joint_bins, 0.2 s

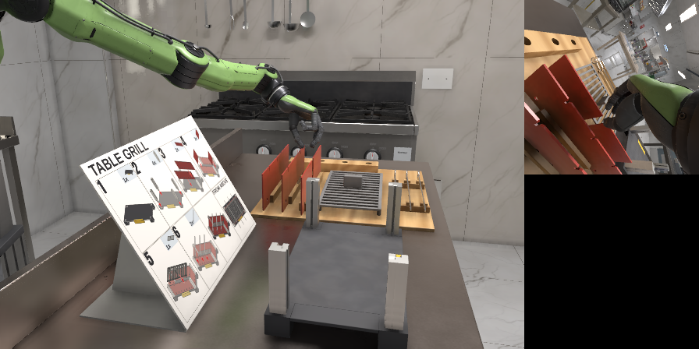R joints 25 56 38 -79 56, 288 -766 1018, -43 -4 -90, -11 -99 10, 15, tips 15 32 125, 24 62 125, 6 62 125, -10 40 66. Torso joints 863. Base. Camera -938 -529 1318, 95 -9 -30, -10 -100 -2

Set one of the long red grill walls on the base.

148 124 107 108 138 40 128 128 128 128 128 128 128 128 128 128 128 128 128 128 128 128
